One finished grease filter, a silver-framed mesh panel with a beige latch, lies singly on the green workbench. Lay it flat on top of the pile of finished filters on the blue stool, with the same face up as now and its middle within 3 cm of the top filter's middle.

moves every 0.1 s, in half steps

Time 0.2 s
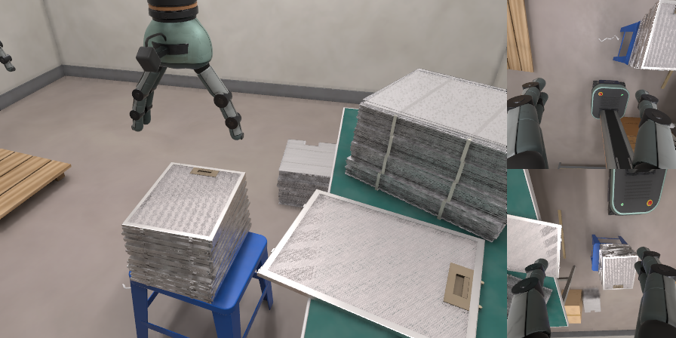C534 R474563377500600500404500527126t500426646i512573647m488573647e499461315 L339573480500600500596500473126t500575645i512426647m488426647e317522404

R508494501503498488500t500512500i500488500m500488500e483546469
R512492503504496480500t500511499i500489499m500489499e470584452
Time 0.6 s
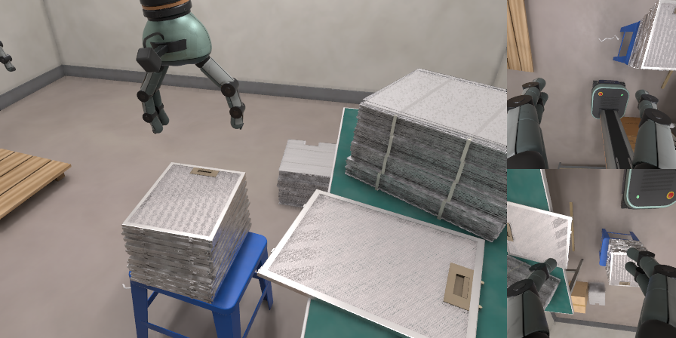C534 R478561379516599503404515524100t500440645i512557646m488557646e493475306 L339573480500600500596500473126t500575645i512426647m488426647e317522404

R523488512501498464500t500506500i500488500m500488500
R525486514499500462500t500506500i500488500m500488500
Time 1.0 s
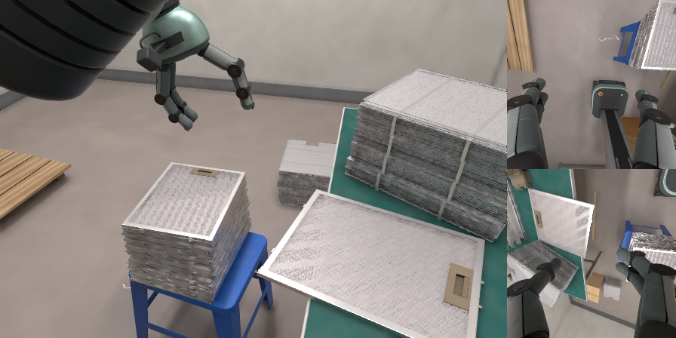C534 R484559382541591502411539525078t500448646i512543647m488543647e474503302 L339573480500600500596500473126t500575645i512426647m488426647e317522404

R521486514497504462500t500509500i500488500m500488500
R523486514495506462500t500509500i500488500m500488500
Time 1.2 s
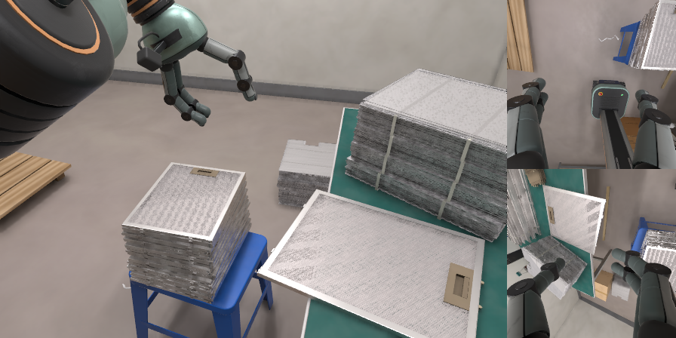C534 R487558384552585501418550526065t500453646i512535647m488535647e463514303 L338573480500600500596500473126t500575645i512426647m488426647e317522404

R523486514493506460500t500509500i500488500m500488500
R523486512489506461500t500509500i500489500m500489500
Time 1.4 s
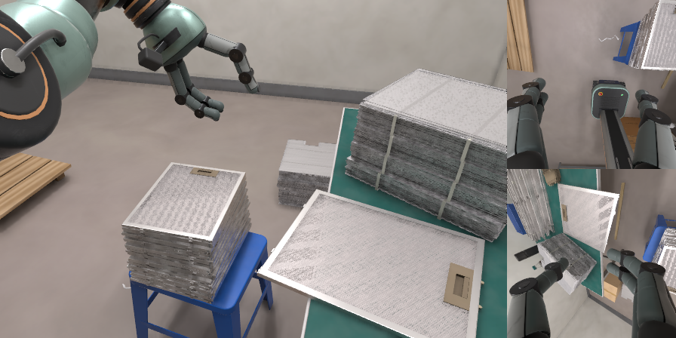C534 R489556385561579498424559526056t500457646i512530647m488530647e451522308 L338573480500600500596500473126t500575645i512426647m488426647e317522404

R521486512489506463500t500512500i500495500m500495500
R519488514487506463500t500512500i500496500m500496500
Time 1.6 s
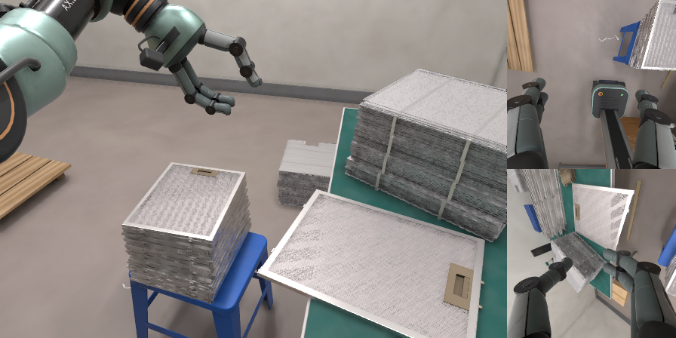C534 R492555387573568492435572525042t500466646i512525647m488525647e441527312 L338573480500600500596500473126t500575645i512426647m488426647e317522404

R519488514487504463500t500512500
R517488515487504463500t500504499i500495499m500495499
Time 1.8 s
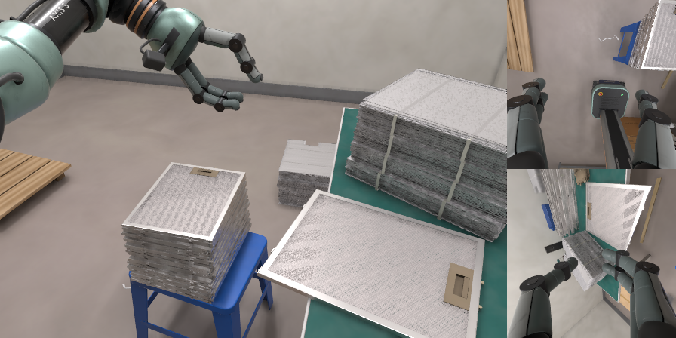C534 R494554388579561488443579523035t500471646i512524647m488524647e433530317 L338573480500600500596500473126t500575645i512426647m488426647e317522404

R515488513485504463500t500512496i500489497m500489497
R515488513485504465500t500504499i500498499m500498499
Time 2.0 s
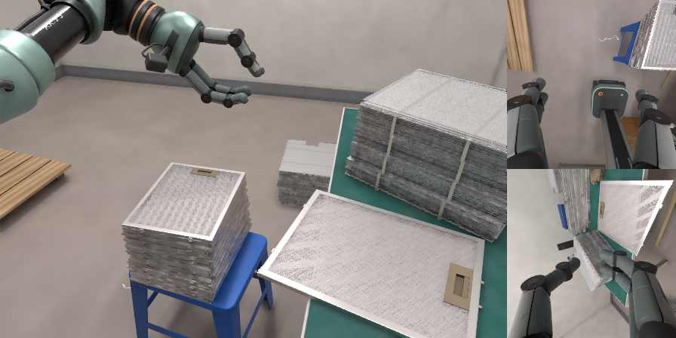C534 R496552390587546483457588518023t500478644i512517645m488517645e427531322 L338573480500600500596500473126t500575645i512426647m488426647e317522404

R515490515485502465500t500510498i500495499m500495499
R513490513485502465500t500497502i500506502m500506502
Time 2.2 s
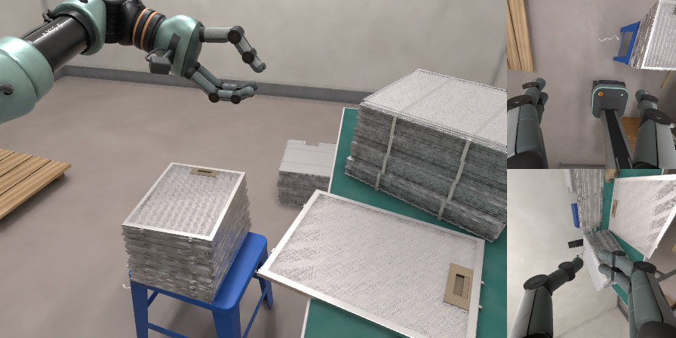C534 R498551392592534480468594513019t500481643i512517645m488517645e424532325 L338573480500600500596500473126t500575645i512426647m488426647e317522404

R513490511487502465500
R513490511487502467500
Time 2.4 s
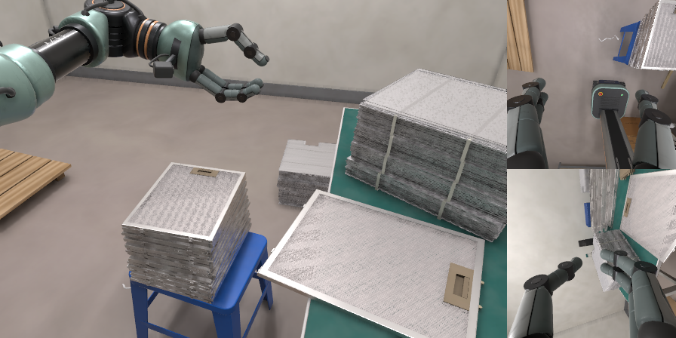C534 R500550393595521478480598509027t500477645i512521646m488521646e423532329 L338573480500600500596500473126t500575645i512426647m488426647e317522404

R513492509487500469500
R511492509488500473500
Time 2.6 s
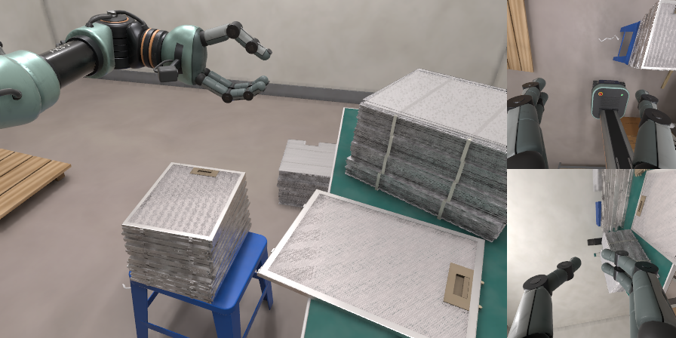C534 R501549394597510477491600504029t500476645i512522647m488522647e423532331 L338573480500600500596500473126t500575645i512426647m488426647e317522404

R509494507490500477500
R504494504495498484500
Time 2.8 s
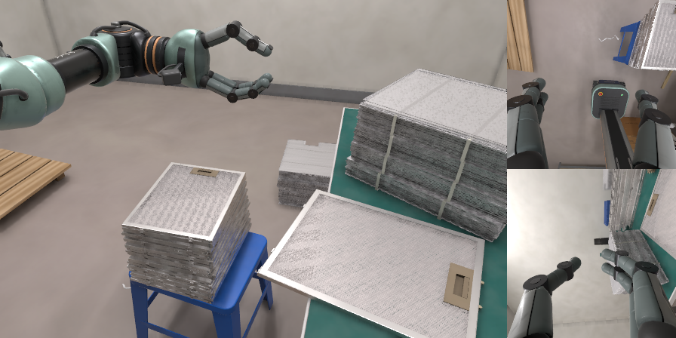C534 R502548395597501477499600501029t500476645i512523647m488523647e423532333 L338573480500600500596500473126t500575645i512426647m488426647e317522404

hold
hold
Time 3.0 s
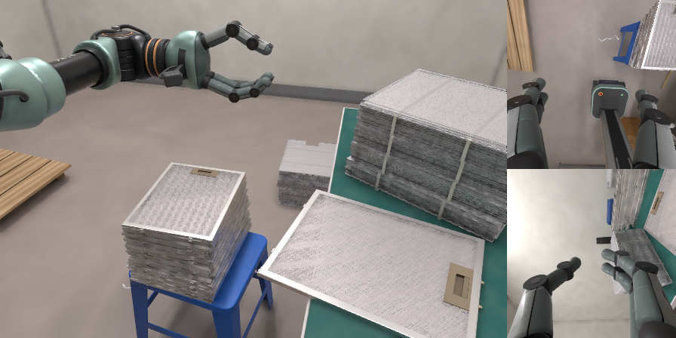C534 R502548395597500478500600500029t500476645i512523647m488523647e423532333 L338573480500600500596500473126t500575645i512426647m488426647e317522404

hold
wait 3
R500498496
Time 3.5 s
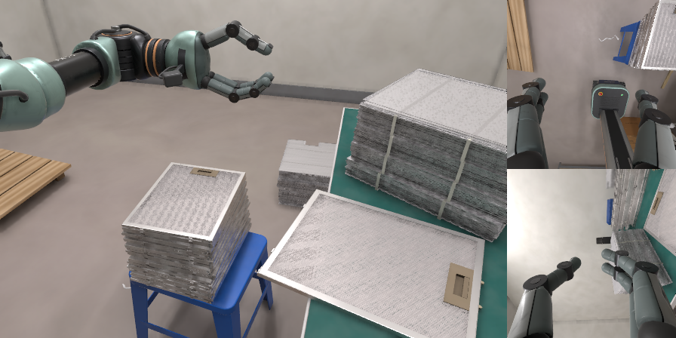C534 R502548395597500478500600500029t500476645i512523647m488523647e423532333 L338573480500600500596500473126t500575645i512426647m488426647e317522404

hold
hold
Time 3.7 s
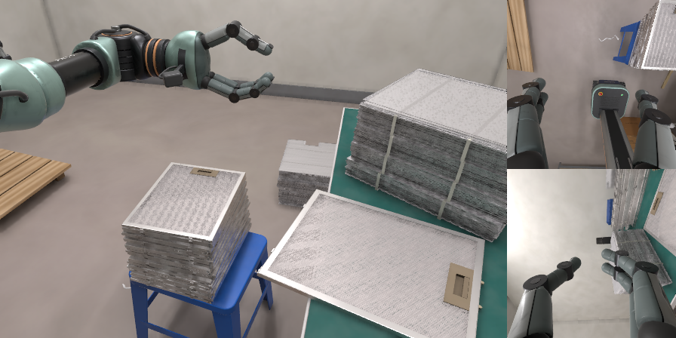C534 R502548395597500478500600500029t500476645i512523647m488523647e424532333 L338573480500600500596500473126t500575645i512426647m488426647e317522404

hold
hold
R500502498 L500504498
